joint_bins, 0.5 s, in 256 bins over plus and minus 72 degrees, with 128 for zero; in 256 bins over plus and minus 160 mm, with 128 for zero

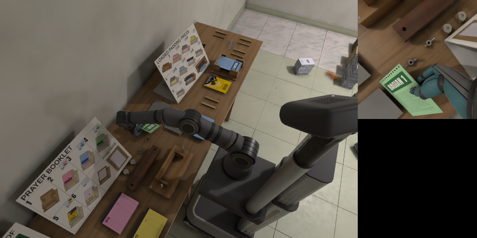R joints -4 63 19 47 -35 78 -69, 591 26 53, 3 -82 -58, -2 58 -82, 0, tips 13 34 104, 17 44 105, 4 44 105. Torso joints 504. Base. Camera 101 516 1097, 27 -50 -82, -88 -47 0

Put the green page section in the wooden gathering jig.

138 121 135 130 138 129 119 0 128 128 128 128 128 128 128 128 128 128 128 128 128
